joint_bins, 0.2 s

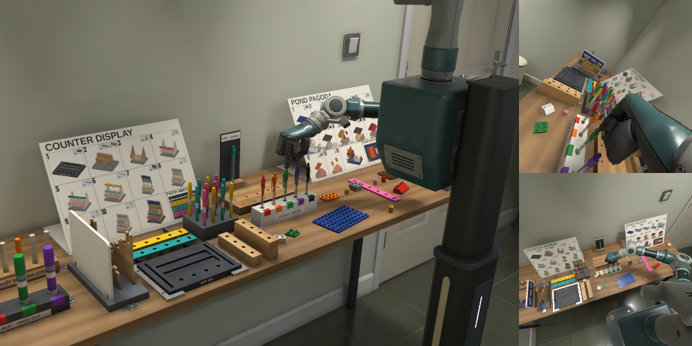R joints 60 45 -72 104 101 -42 -34, 491 27 164, 0 35 -94, 22 92 34, 0, tips 21 45 80, 17 48 125, 6 44 74, -10 40 66, -22 39 60. Torso joints 710. Base. Camera -710 1152 785, 71 -60 -37, -64 -77 4

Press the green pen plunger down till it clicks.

126 128 128 127 128 129 126 0 128 128 128 128 128 128 128 128 128 128 128 128 128 128 128 128 128 128 128
